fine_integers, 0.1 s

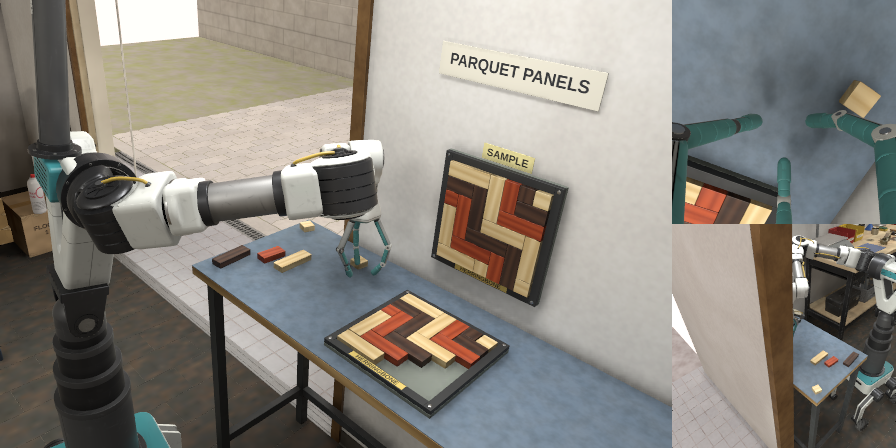R 619 -183 55, 3 0 -100, 100 9 3, 53, tips 0 -33 200, 29 17 200, -29 17 199. Base. Camera -162 -1114 797, 53 71 -46, 81 -58 5
61891,-18253,5481,21076,22955,372,5347,0,-3325,19965,2866,1659,19970,-2852,1668,19940,0,0,0

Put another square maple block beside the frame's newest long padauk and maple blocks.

66097,-12368,5111,21446,22846,251,5329,0,-3312,19941,2888,1661,19968,-2844,1710,19935,2,-9,-1
